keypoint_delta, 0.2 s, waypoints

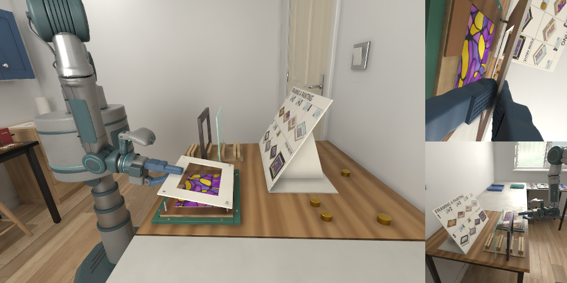R -127 278 552, 97 22 -11, 22 -98 -3, 2. Base. Camera 352, -3 32 95, 100 8 0

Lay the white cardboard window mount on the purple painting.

R500505500501496500499505500 B500500500
